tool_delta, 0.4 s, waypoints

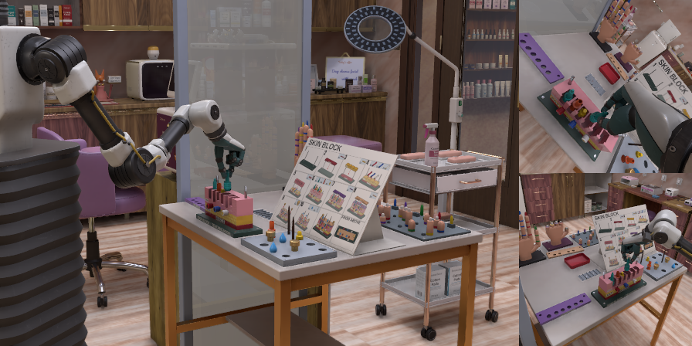R -98 418 2149, 0 100 0, 67 0 74, 1, tips 15 35 124, 16 57 125, 7 45 65, -10 42 58, -21 41 52. Base. Camera 588, 0 19 98, 100 0 0

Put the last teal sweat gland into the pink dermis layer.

R500500520501500500499t501505498i501494498m500499500r500500500l501500500 B501500500
